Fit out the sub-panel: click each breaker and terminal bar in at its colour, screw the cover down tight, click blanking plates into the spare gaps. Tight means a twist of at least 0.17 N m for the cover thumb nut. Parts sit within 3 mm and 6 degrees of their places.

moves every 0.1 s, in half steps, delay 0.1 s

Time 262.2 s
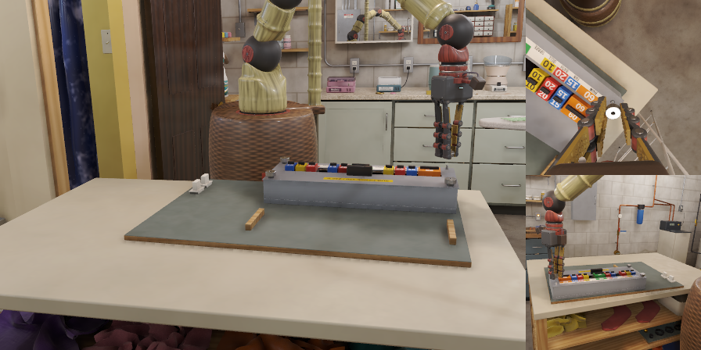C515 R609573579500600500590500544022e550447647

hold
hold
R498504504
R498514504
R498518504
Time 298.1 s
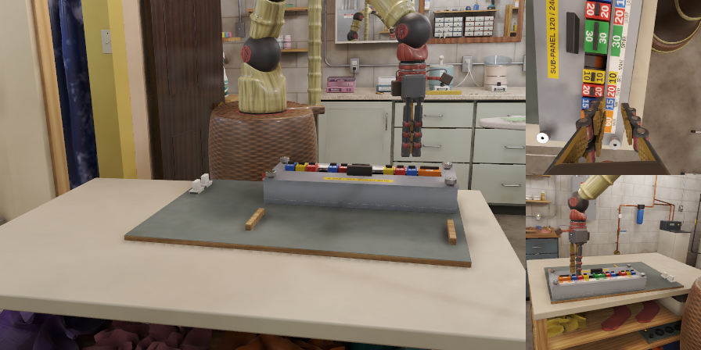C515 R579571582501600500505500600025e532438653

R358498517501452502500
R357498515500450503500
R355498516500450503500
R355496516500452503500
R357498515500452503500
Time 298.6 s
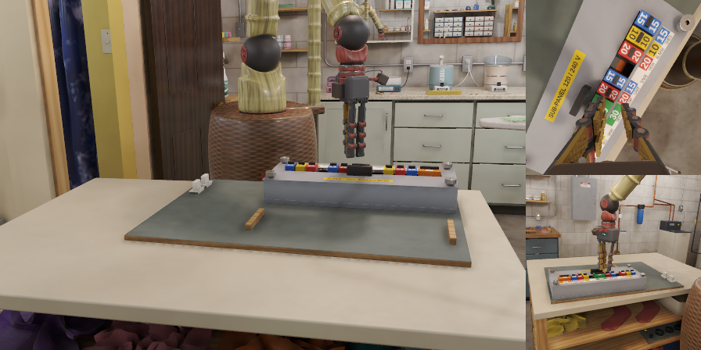C515 R547572586501600501468500595025e518431657

R358498517500450503500
R358498517500450503500
R355498516501450502500
R355498516501450502500
R354498515500450503500
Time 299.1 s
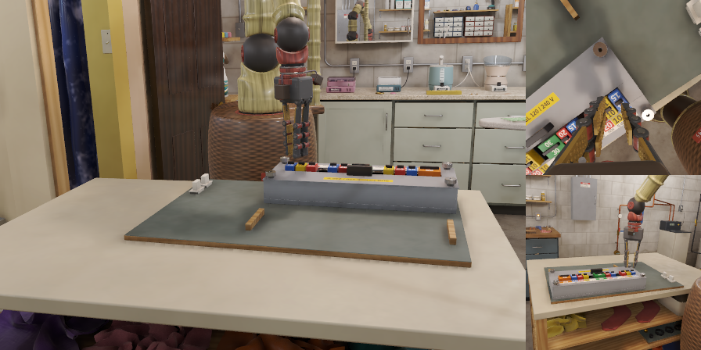C515 R509572591502600501429500570025e500427663

R357498515500452503500
R357498515500452503500
R357498515500454503500
R357502515500460503500
R361512514500468503500
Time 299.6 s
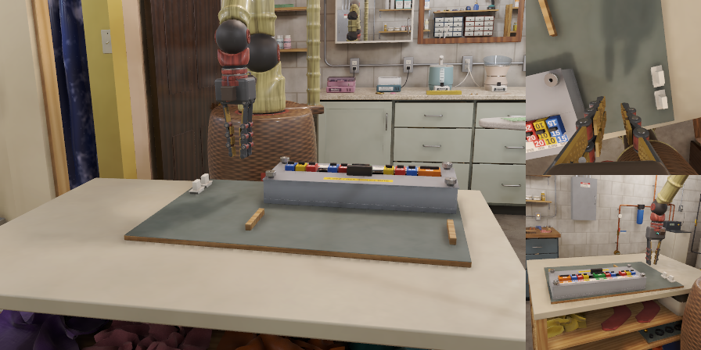C515 R474572595502600501407501538025e486426665

R378524513500478503500
R404538510500488503500
R437542506
R468540503500498503500
R490526501
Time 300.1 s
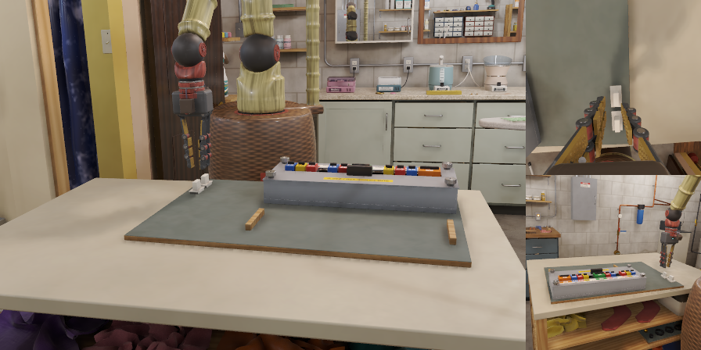C515 R452581597502600501404502528025e476431659

hold
R501498502
hold
hold
hold
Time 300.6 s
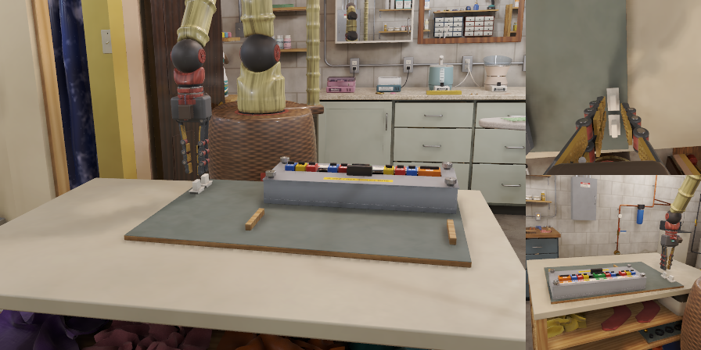C515 R452583597501600501404501527025e476432658

hold
R503498500
R504498502
hold
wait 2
R498510501
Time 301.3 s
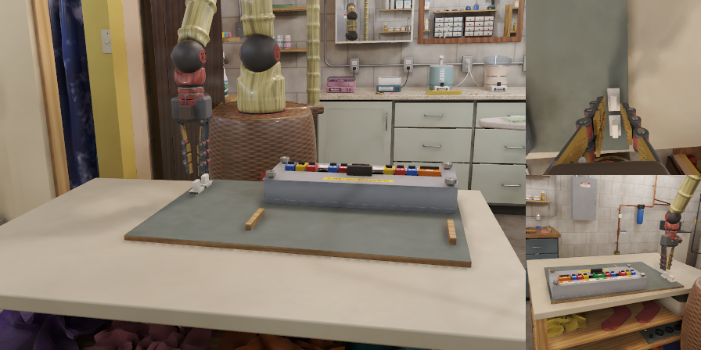C515 R452583597501600501404501527025e476432658

R498524501500500503482
R500532503
R501526502500500500474
R501514502
hold
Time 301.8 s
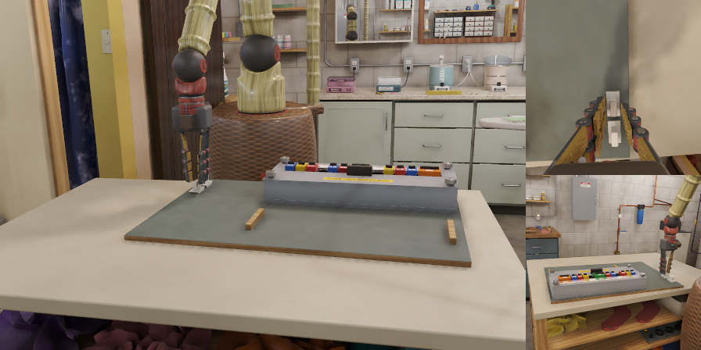C515 R452589596501600501404500527024e474436655

hold
hold
hold
hold
hold
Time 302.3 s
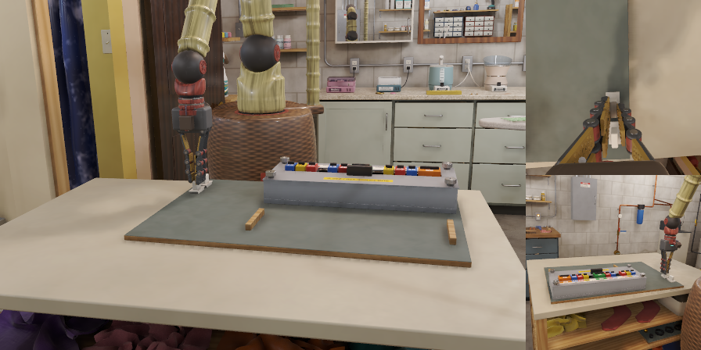C515 R452589596501600501404500527011e474436654

R503494503
R503480503
R507460502
R523434499
R549416496
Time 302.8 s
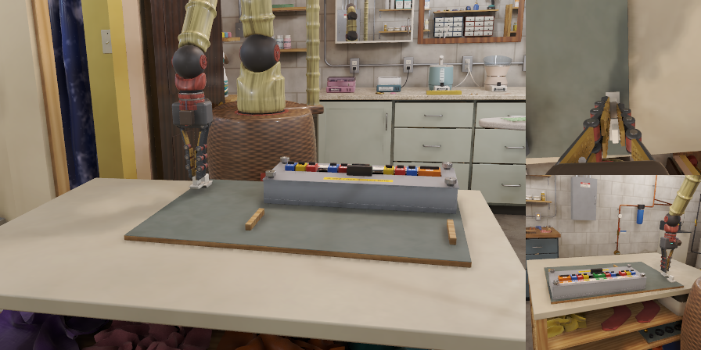C515 R454583596501600501404500527011e477432658

R583416488
R612428482
R631450479
R639464476
R641478479
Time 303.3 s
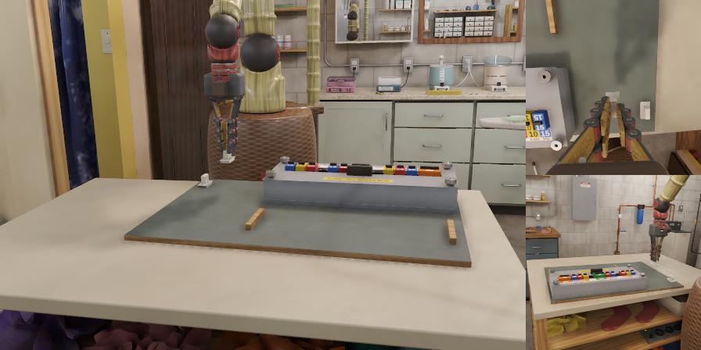C515 R480568592499600501404499527011e490425665

R643482478
R643490478499500496500
R643494478
R641498479
R643498478
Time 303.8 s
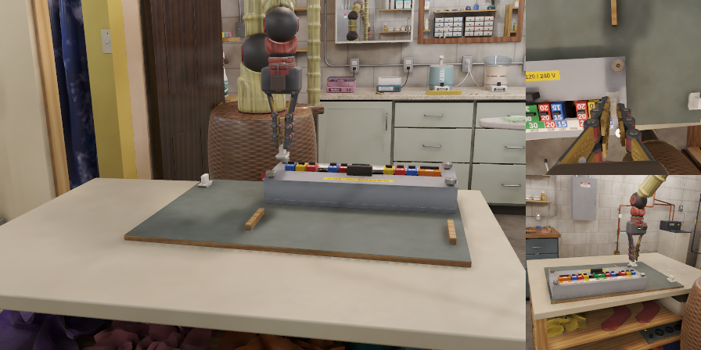C515 R515566585499600501404499527011e503426662

R643498478499500496500
R641496476
R638498479
R633498478
R615498482
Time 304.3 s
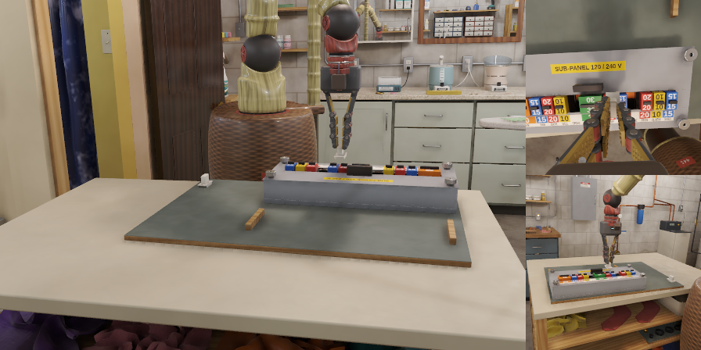C515 R549566579500600501404500527011e518431655

R595498486
R566502492
R542504494
hold
R503500500
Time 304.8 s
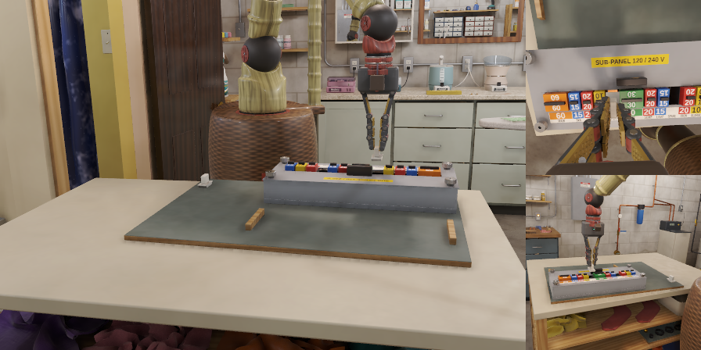C515 R565567576501600501404500527011e525435652

R498496501499500498500
hold
hold
hold
R497498503
R494498502
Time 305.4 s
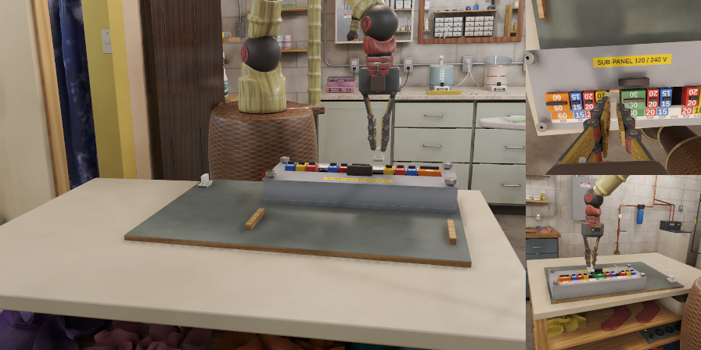C515 R565567576501600500404501527011e525434652

hold
hold
R497496503
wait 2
R498510501
R498524501500498500500
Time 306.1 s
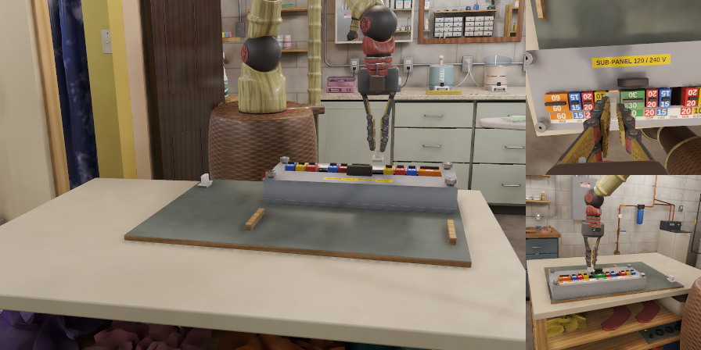C515 R565567576501600500404501527011e525435652

R500532503
R498528501
R498522501
R497518503
R497514503
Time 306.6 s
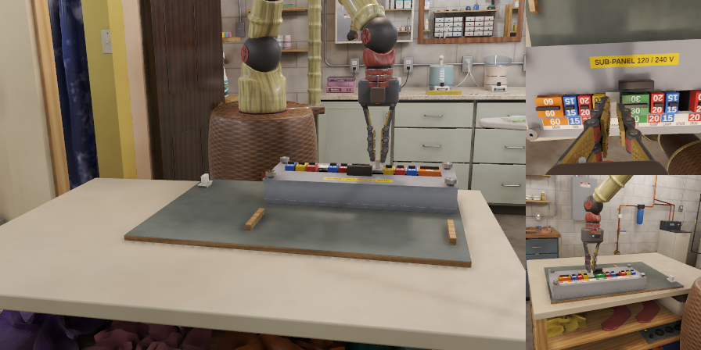C515 R565575576501600500404501527011e527438649

R497514503
R497518503
R497524503
R497528503
R497530503
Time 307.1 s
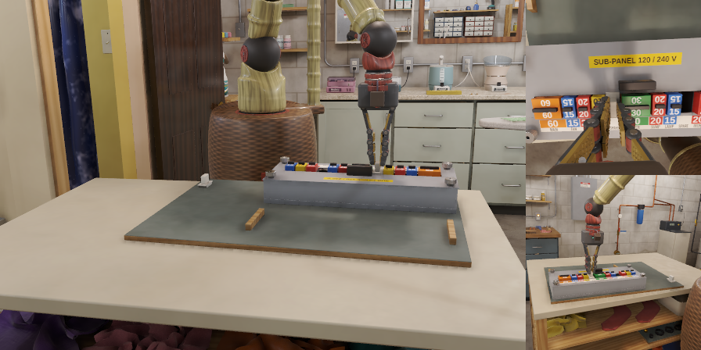C515 R565576577501600500404501527011e528439648

Re504528492
R497524503
R497512503
R497500503
R497494503
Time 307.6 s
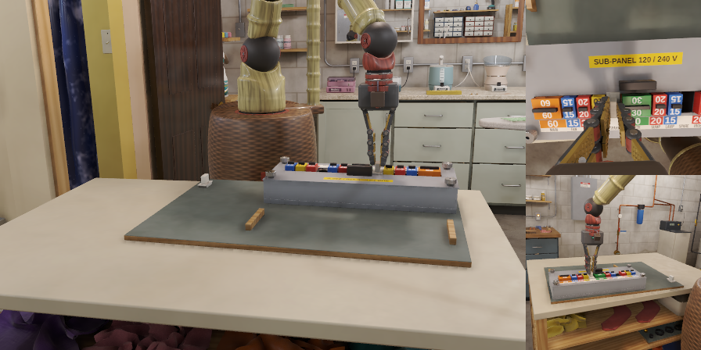C515 R565576576501600500404501527011e527440648

R497490503
hold
hold
hold
R497494505
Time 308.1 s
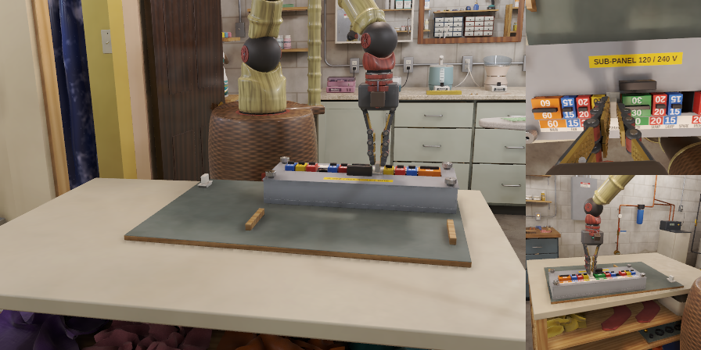C515 R565576576501600500404501526011e527439649

hold
hold
hold
R495494504500500500510
R495494504500500500509
hold
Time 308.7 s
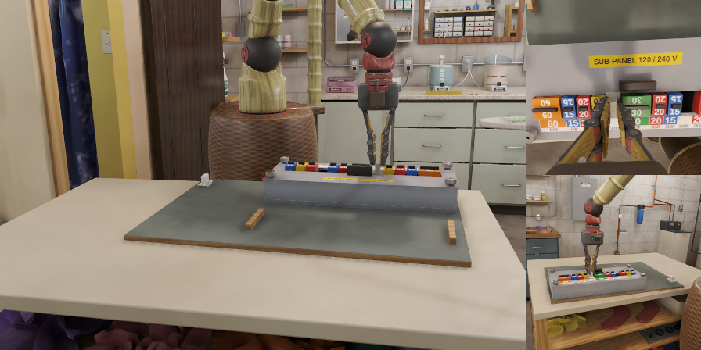C515 R565576577501600500404501526011e527439649

hold
R498498501
hold
R498492501500500500506
R494474502
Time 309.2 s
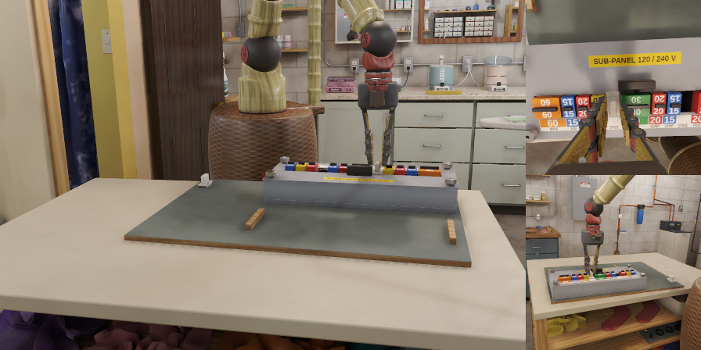C515 R565575577501600500404501526020e527439649

R477458506
R444454518
R409464529
R380480537
R368492542
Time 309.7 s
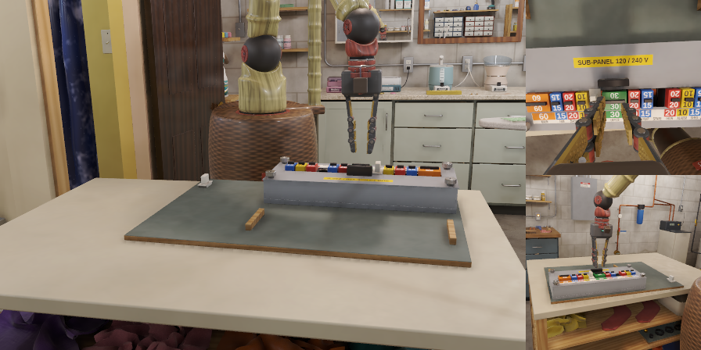C515 R550567581502600500404502526026e517431657

R364498543503500503500
R364498543
R364500543
R362498544
R362498544
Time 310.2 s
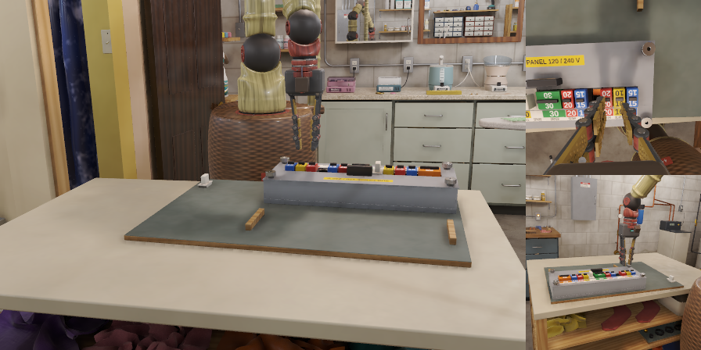C515 R516568592501600501404501526026e503425666

R361498543
R361498543
R361500543501502504500
R362502544
R364510543
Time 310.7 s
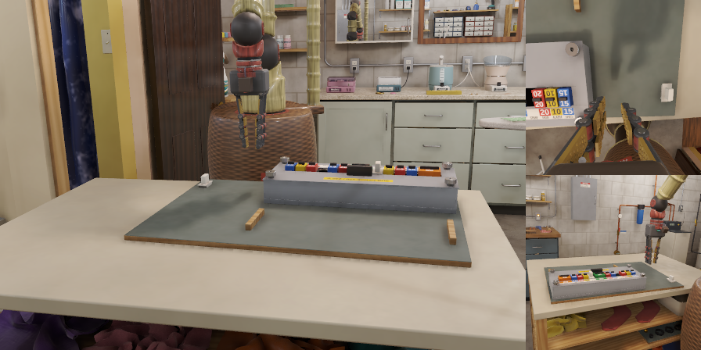C515 R483568602501600501404501527026e491422674

R370522541
R384536536
R411550527
R440552519
R469546510
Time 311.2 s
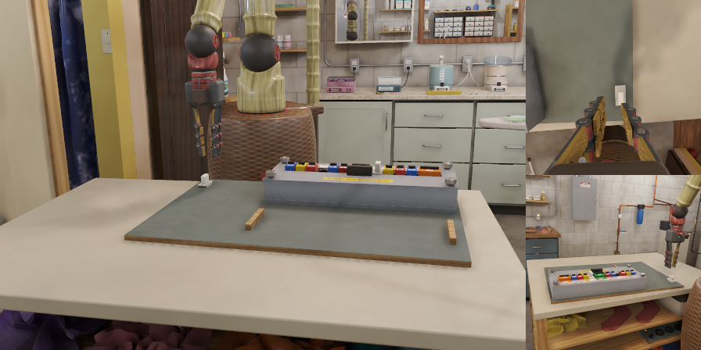C515 R459576610501600501404501527026e482424672

R488530505
R497514503
hold
hold
hold
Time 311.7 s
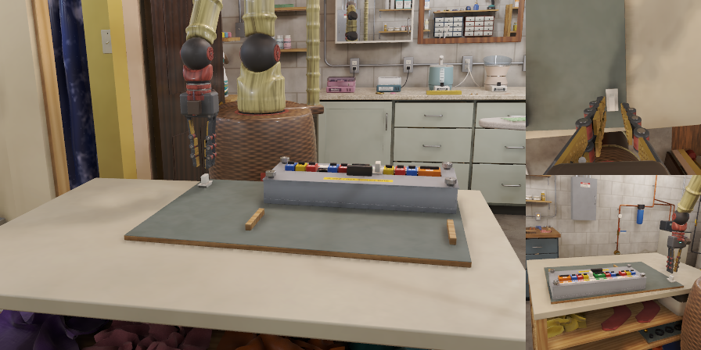C515 R456582611500600501404500527026e479428668

hold
hold
R504496502
R507496502
hold
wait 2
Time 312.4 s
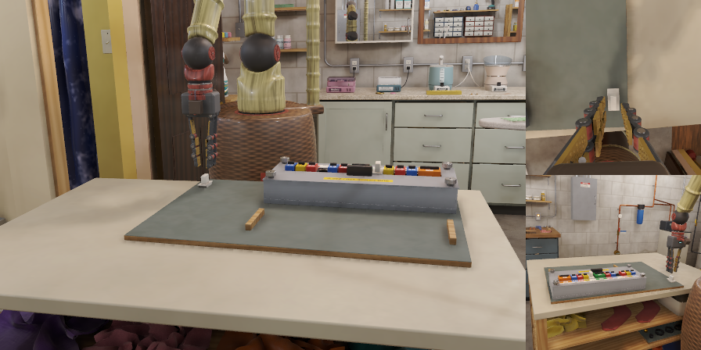C515 R456582611500600501404500527026e479428668

R500514503
R498530504500500500481
R498538504
R498530501500500500474
R501516502
hold
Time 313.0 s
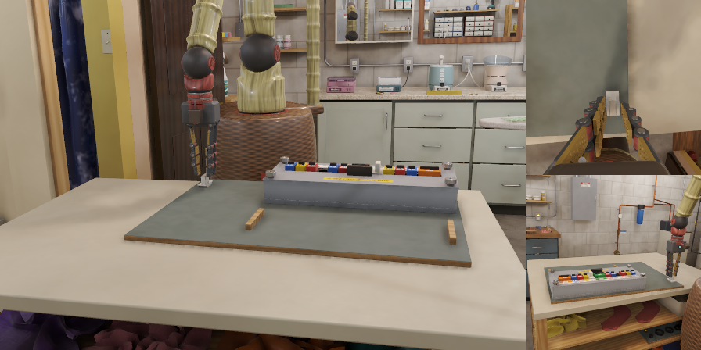C515 R456589611500600502404500527023e477432663

hold
hold
hold
hold
hold
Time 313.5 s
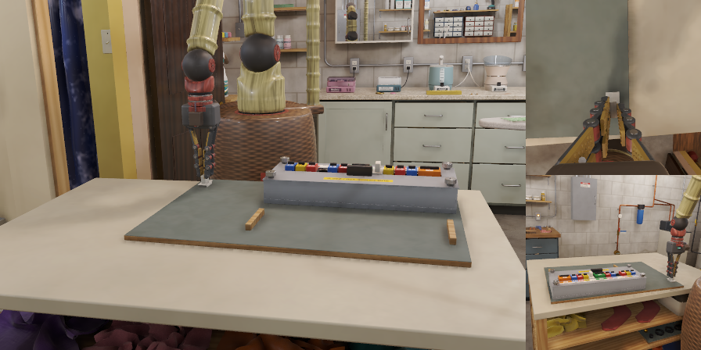C515 R456589611500600501404500527011e477432663

hold
R501482502
R504462502
R516434497
R535416492
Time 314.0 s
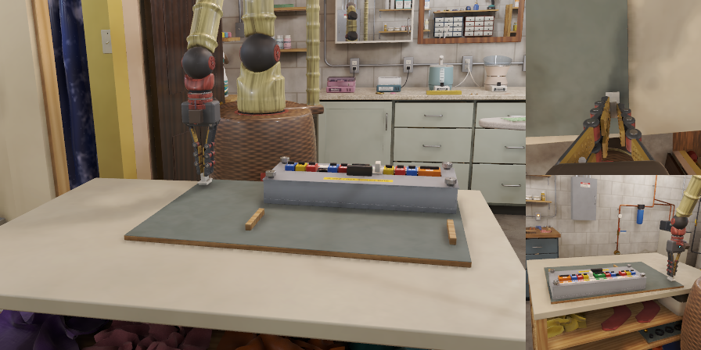C515 R457585611500600501404500527011e479428667

R567414481
R596424472
R618444464500500497500
R627462459
R632480458
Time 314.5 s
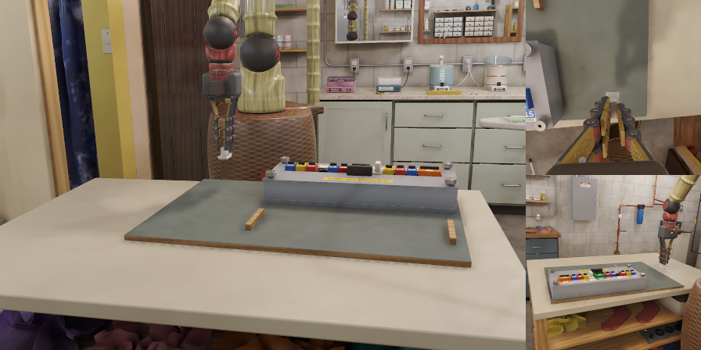C515 R477568604499600501404499527011e491422674

R633488460
R633494460
R631498461499498496500
R629498461
R623498463
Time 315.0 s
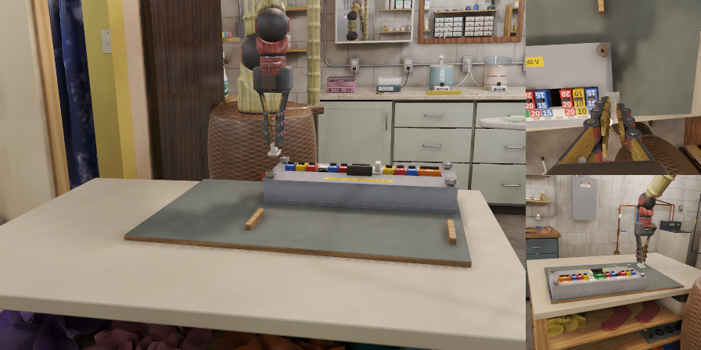C515 R509566594500600501404499527011e502424667

R607498466
R586500475497500497500
R558502483
R536504491
R516502494
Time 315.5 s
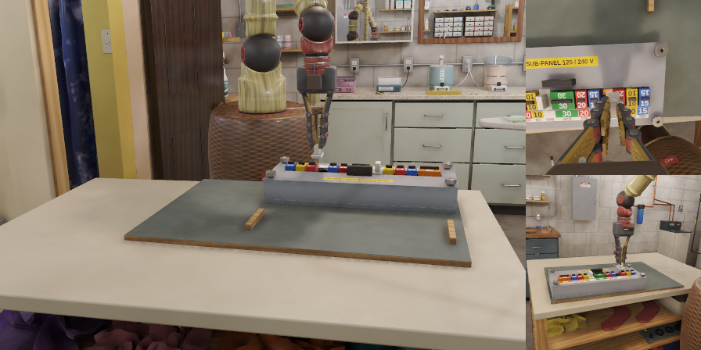C515 R531567587500600500404500527011e510427662

hold
hold
hold
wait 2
R494496502
hold
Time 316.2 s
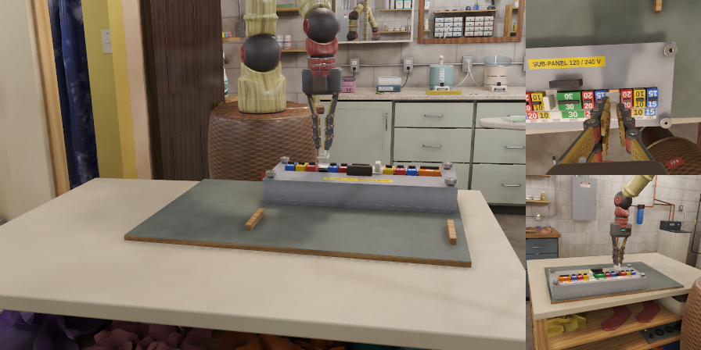C515 R533567586501600500404501526011e510427661

hold
hold
R498498501
hold
R498506501
R497518500502500499500
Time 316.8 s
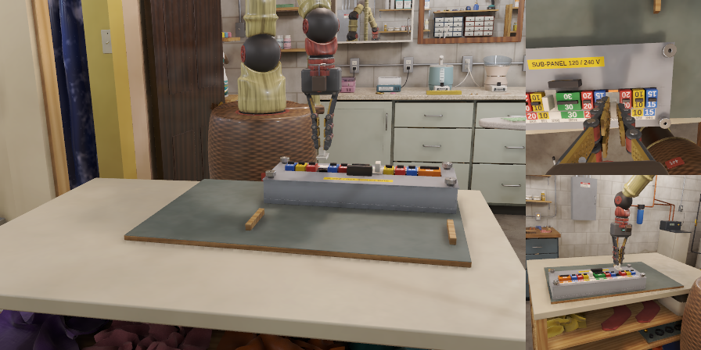C515 R533567586501600500404501526011e510427661

R497528500
R499530498
R500526500
R498520501
R497516503
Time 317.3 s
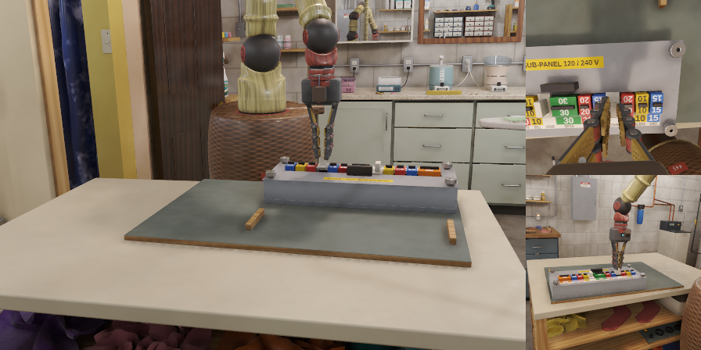C515 R533574585501600501404501526011e511431656

R497512503
R497514503
R498522504
R498526504
R498530504
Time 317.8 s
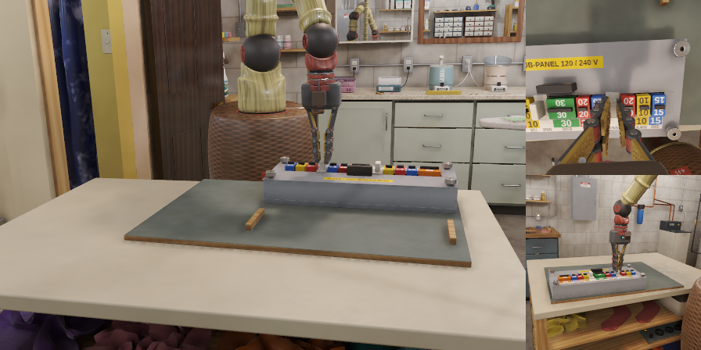C515 R533576585501600501404501526011e511431655

hold
hold
R497520503
R497506503
R497498503
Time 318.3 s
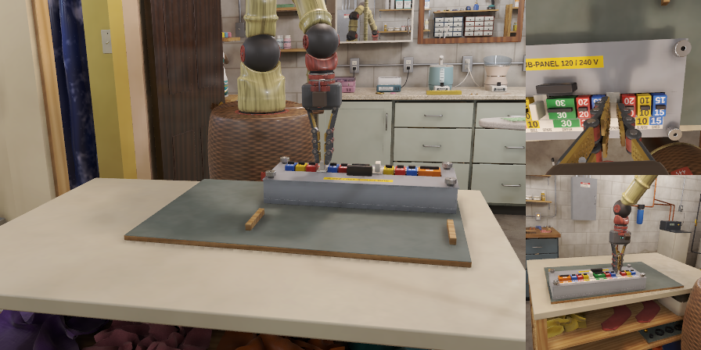C515 R533576585501600501404501526011e511432655

R497494503
R497492503500500500510
R497490503500500500509
hold
hold
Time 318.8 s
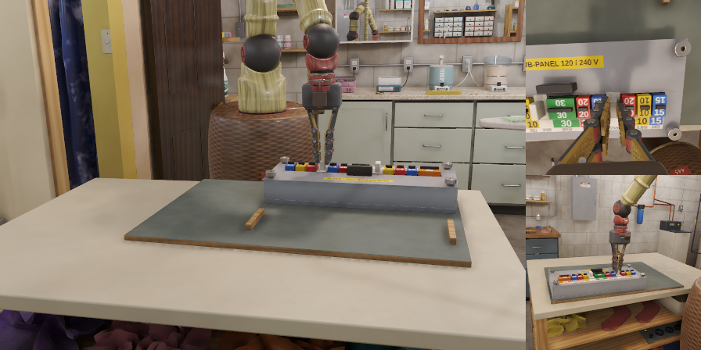C515 R533576585501600501404501526013e511431656

R497496503
hold
hold
hold
hold
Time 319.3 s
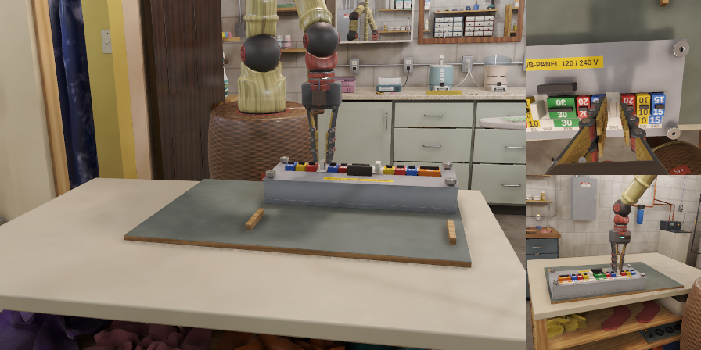C515 R533575585501600501404501526020e511431656

R497480503
R497462503
R497432503
R497412505500500500540
R497392505500500500540
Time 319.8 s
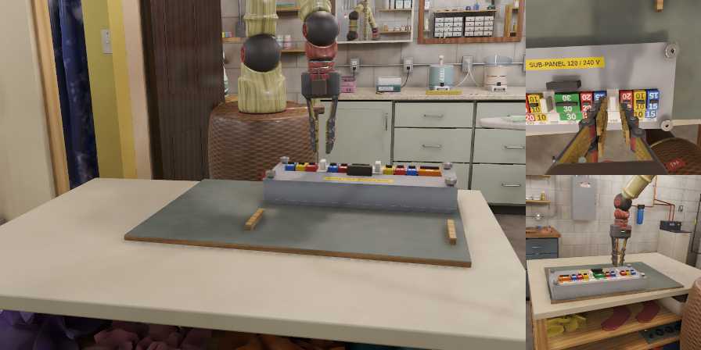C515 R533564585501600500404501526020e509426662

R496388511502500499540
R491402520502500499540
R489424530500500500540
R488458533500500500538
R490482532
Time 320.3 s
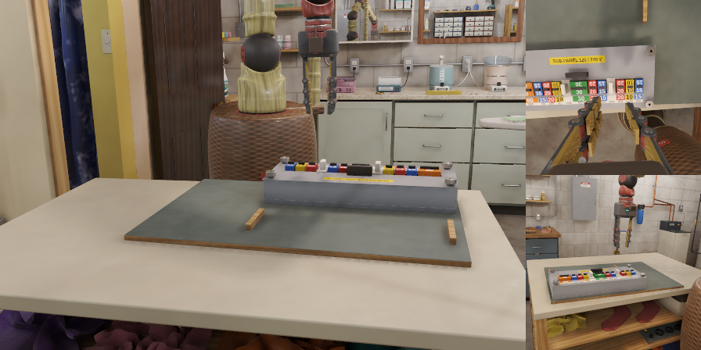C515 R531543591502600500404502526049e505417676

R493498519
hold
hold
hold
hold
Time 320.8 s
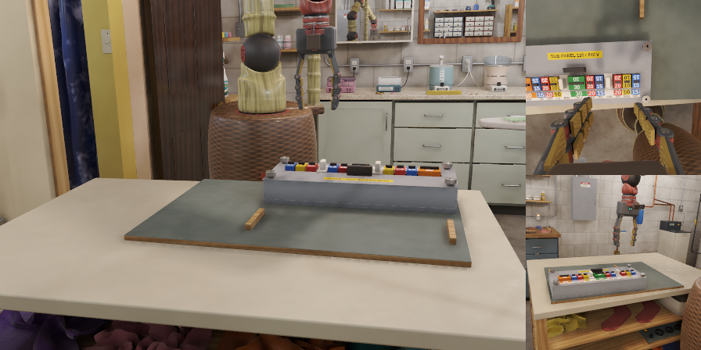C515 R530543593502600500404501526069e505417678

hold
hold
hold
hold
hold
